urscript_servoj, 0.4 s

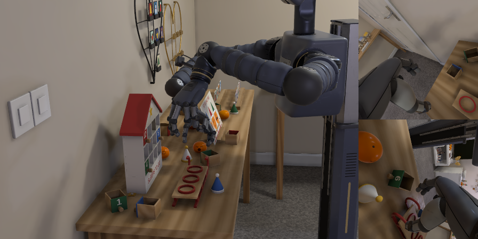R joints 80 32 -94 96 122 -69 -139, 434 -11 100, 17 58 -80, -98 4 -18, 73, tips 15 3 125, 23 90 126, 6 91 125, -10 41 66, -21 39 59. L joints 100 65 -86 119 63 -103 93, 501 339 269, 0 0 -100, -71 -71 0, 72, tips 15 -3 124, 24 -90 125, 7 -90 125, -10 -40 66, -21 -39 59. Torso joints 643. Base. Camera 593 1575 667, -6 -96 -29, -100 7 -4
servoj([1.3986, 0.5637, -1.6441, 1.6810, 2.1293, -1.2095, -2.4274]) # right
rq_move(62) # right
set_thumb([0.015, 0.003, 0.125]) # right
set_index([0.023, 0.090, 0.126]) # right
set_middle([0.006, 0.091, 0.125]) # right
set_ring([-0.010, 0.041, 0.066]) # right
set_little([-0.021, 0.039, 0.059]) # right
servoj([1.7478, 1.1319, -1.5096, 2.0767, 1.0927, -1.8012, 1.6198]) # left
rq_move(65) # left
set_thumb([0.015, -0.003, 0.124]) # left
set_index([0.024, -0.090, 0.125]) # left
set_middle([0.007, -0.090, 0.125]) # left
set_ring([-0.010, -0.040, 0.066]) # left
set_little([-0.021, -0.039, 0.059]) # left
set_torso([0.643])
set_base([0.000, 0.000, 0.0000])

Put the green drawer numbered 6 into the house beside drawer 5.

servoj([1.3774, 0.5582, -1.6550, 1.6847, 2.1140, -1.3787, -2.6532]) # right
rq_move(63) # right
set_middle([0.006, 0.090, 0.126]) # right
set_ring([-0.010, 0.041, 0.065]) # right
set_little([-0.021, -0.040, 0.060]) # left
set_base([0.000, 0.000, 0.0004])
